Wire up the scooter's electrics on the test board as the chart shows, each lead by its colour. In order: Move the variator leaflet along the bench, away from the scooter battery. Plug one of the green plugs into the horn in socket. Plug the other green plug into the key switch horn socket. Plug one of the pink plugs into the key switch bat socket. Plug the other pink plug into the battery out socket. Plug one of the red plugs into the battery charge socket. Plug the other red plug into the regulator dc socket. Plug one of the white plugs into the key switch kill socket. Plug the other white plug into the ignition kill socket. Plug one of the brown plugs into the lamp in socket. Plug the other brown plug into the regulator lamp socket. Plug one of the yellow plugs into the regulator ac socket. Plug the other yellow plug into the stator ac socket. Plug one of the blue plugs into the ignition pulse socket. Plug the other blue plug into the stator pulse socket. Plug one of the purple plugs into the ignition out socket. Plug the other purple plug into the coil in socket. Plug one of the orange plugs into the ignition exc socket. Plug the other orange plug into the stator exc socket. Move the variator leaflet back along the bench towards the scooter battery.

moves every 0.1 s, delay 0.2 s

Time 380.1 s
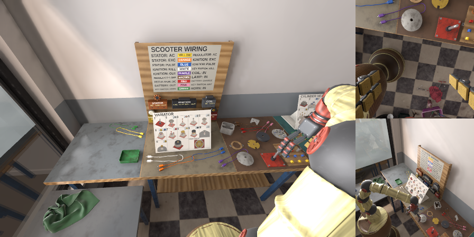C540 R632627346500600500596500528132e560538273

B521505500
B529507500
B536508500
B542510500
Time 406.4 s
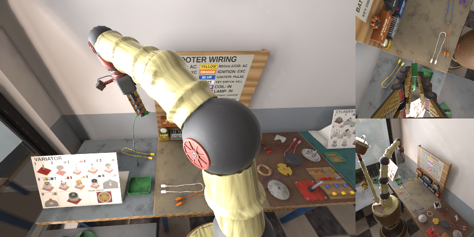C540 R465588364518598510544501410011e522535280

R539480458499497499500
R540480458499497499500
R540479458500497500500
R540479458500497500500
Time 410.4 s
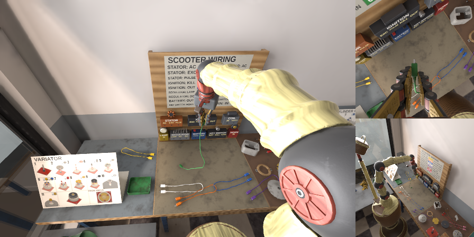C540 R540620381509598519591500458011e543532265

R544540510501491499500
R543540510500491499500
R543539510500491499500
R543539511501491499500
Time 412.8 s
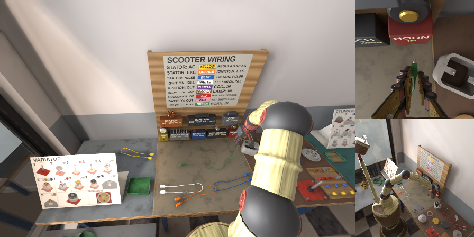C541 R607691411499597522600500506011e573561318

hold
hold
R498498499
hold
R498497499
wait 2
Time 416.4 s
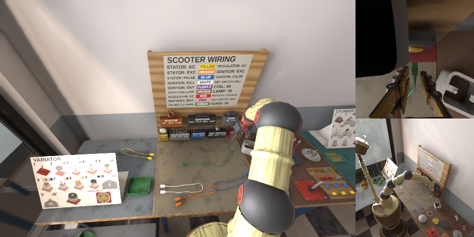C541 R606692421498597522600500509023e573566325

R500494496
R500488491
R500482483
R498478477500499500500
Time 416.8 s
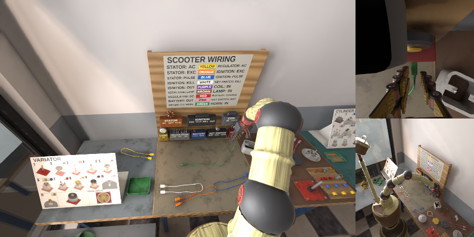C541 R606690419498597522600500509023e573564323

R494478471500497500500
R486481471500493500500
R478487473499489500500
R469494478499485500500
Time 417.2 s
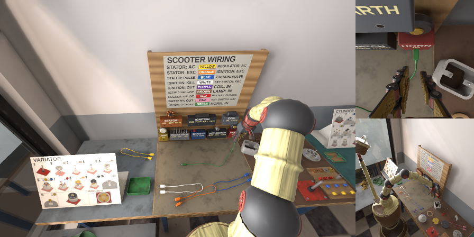C540 R604682410498597523599499513023e570556314

R463498483499482500500
R459500486499480501500
R459501487499480501500
R458502486500479501500
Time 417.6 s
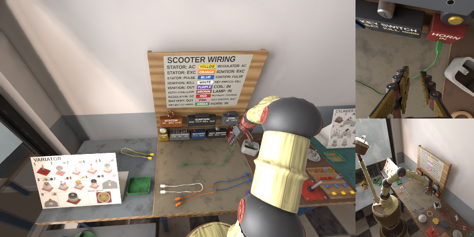C540 R591681403493598521594499535023e565552309

R459501486500479500500
R458500486500480500500
R458501487500480500500
R458502487500480501500
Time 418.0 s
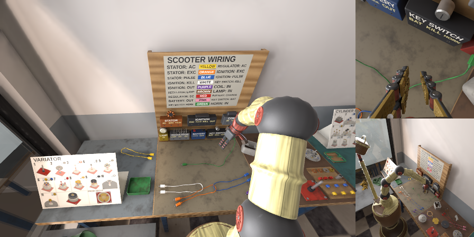C540 R574682398488598518580499560023e559550307

R459501487499479501500
R459501487499479500500
R459501486500480500500
R458501486500480500500
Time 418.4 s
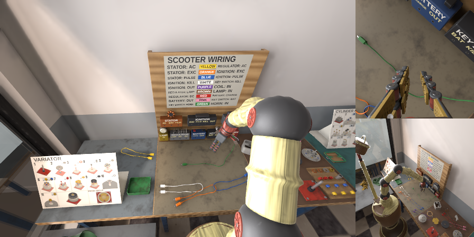C540 R558684393483598513560500580023e554549305

R459500486500480501500
R459501487500479501500
R459501487500479501500
R459501487500480500500
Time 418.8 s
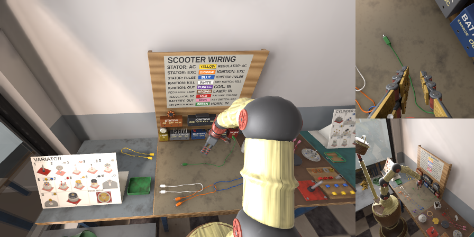C540 R542685388481598508535499594023e548548304

R459501487500480500500
R462501487500481501500
R466501489500483501500
R474500491500487501500
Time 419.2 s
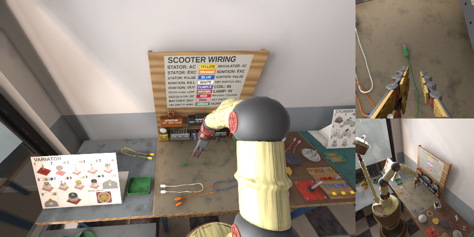C540 R526686383480598502508500600023e543548303

R482500494500491500500
R491499496500495500500
Re497499509
R500498499
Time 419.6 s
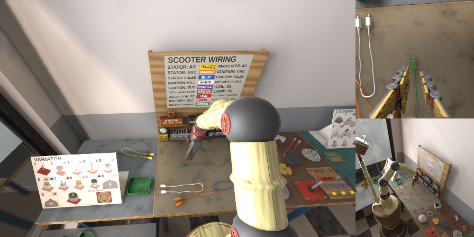C540 R518687380480598499494500600023e539549303

R501499499500500501500
hold
hold
hold
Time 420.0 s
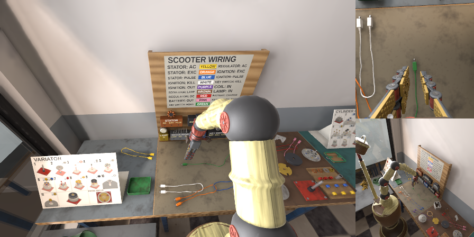C540 R518687380479598499493500600023e539548304

hold
R501498500
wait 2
R501499499
hold
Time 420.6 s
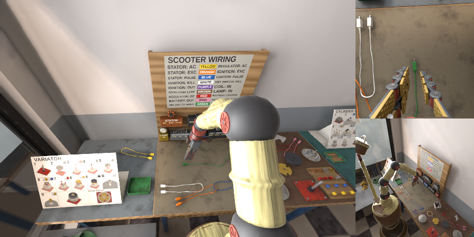C540 R518687380479598499493500600023e539548304

hold
R500506499500499500500
R500515499
R499527499500498500500
R499534499500497500500
R500537498500497500500
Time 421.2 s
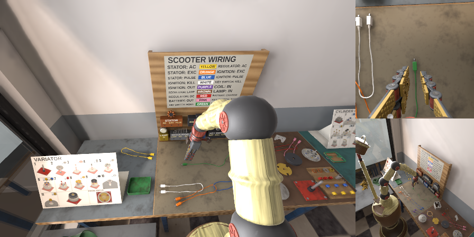C540 R518691380479598499492500600023e539551308

R500533498
R501525498
R501518499
R501511499
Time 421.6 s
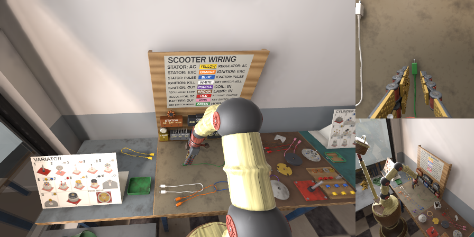C541 R517705380479598497489500599023e538557315

R500506499
R500502499
R500502499500500500477
hold
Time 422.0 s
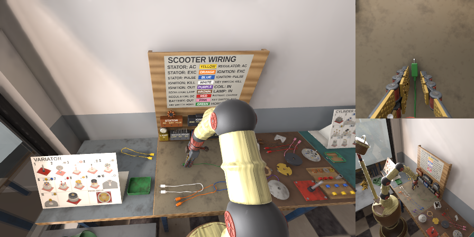C540 R517709380480598498489500599023e538559318

hold
hold
hold
hold
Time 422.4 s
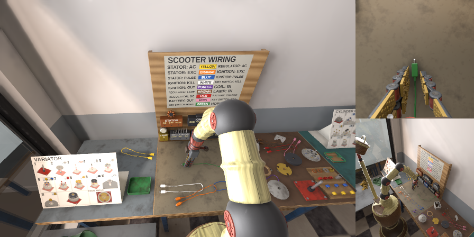C540 R517709380480598497489501599019e538559318

hold
hold
hold
hold
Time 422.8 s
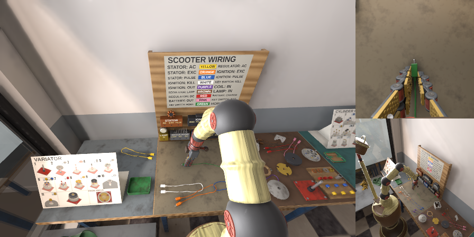C540 R517709380480598497489501599012e538559318

hold
hold
R500498500
R500493500
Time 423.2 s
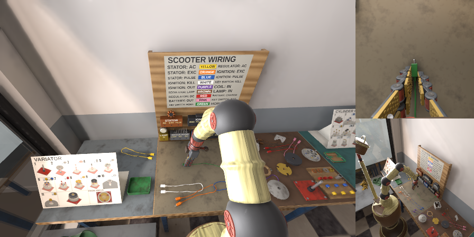C540 R517709380480598497489500599011e538559318

R500482499
R501470498
R503460499500501500500
R505457500500502500500
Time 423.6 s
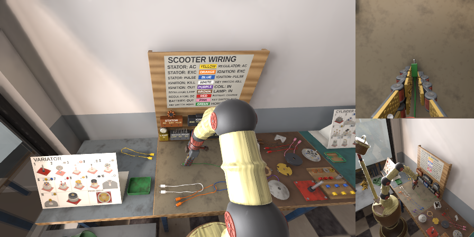C541 R517704380480598498489500599011e538556313

R510461503500506500500
R516471504499510500500
R523483506499514500500
R528491508500517500500
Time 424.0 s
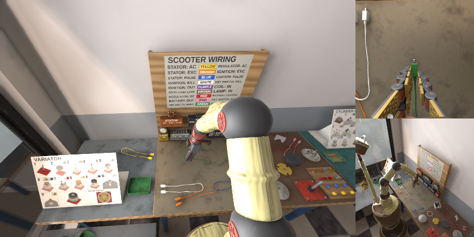C540 R520690381480598500495499600011e541549306

R530496509500519500500
R531497509500520500500
R531498508500520500500
R531498508501520500500
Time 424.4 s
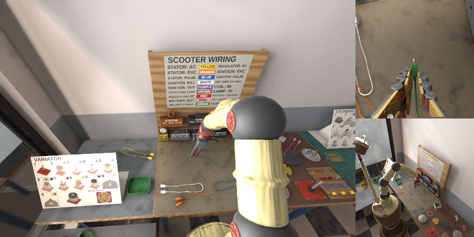C540 R530687384479598504518500598011e545549305

R531498508501520500500
R531498508500520500500
R530498509500520499500
R530498509500520499500
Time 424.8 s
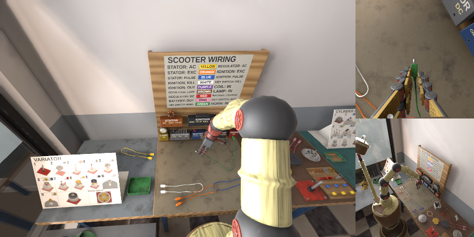C540 R543687388480598510545500589011e549549305

R530497509500520499500
R531498508500520500500
R531498508501520500500
R531498508501520500500
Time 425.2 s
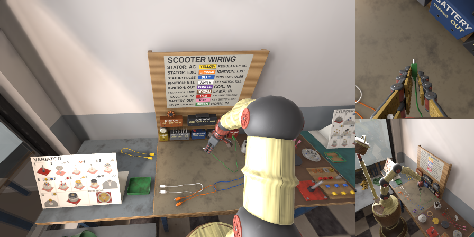C540 R556687393484598515570500571011e553549306

R530497508500520499500
R530498508500520499500
R530498508500520499500
R530498508501520500500
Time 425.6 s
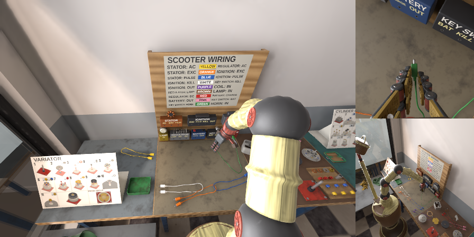C540 R567686396488598518585500552011e557550307

R530497508500520499500
R529498508500520499500
R525499510500517499500
R521502513501514500500
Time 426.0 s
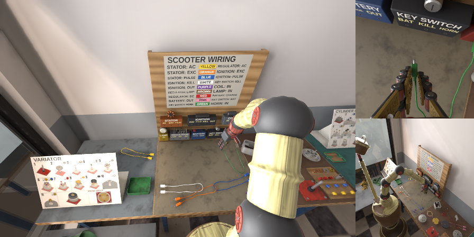C540 R579686400494598521596500527011e560552309

R515504517501510500500
R509507519500507499500
R503508520500504499500
R499507518
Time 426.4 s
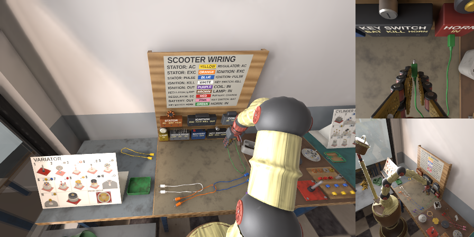C540 R587688406497598522600501509011e563555314

R498505513
R498502507
R499500503
hold
